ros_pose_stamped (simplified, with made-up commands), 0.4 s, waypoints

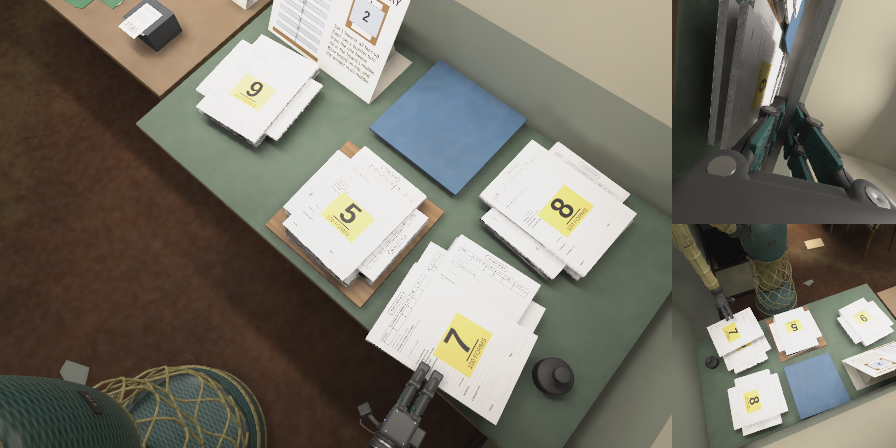R 683 -458 142, 98 14 -14, 14 2 99, 11. Base. Camera 568 -405 1160, 22 28 -93, 67 -74 -7
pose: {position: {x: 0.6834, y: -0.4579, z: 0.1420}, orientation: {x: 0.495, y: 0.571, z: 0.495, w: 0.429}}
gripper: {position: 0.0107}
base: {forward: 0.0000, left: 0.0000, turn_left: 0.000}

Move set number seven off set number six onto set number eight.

pose: {position: {x: 0.8271, y: -0.4446, z: 0.1657}, orientation: {x: 0.517, y: 0.542, z: 0.481, w: 0.455}}
gripper: {position: 0.0000}
